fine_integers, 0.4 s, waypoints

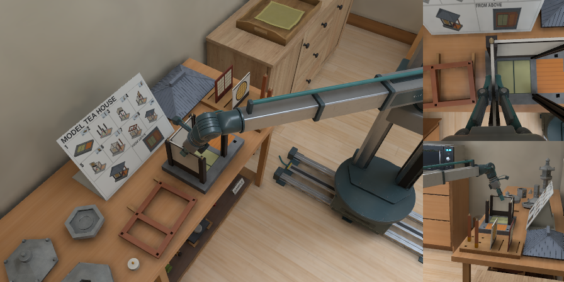R 791 -688 164, 1 -45 -89, -100 -1 0, 4. Base. Camera 1373 -176 1182, -52 -35 -78, -56 83 0
79110,-68807,16408,19709,-19530,4769,389,0,0,0

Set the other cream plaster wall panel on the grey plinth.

79114,-68802,15999,19668,-19460,4748,2790,0,0,0
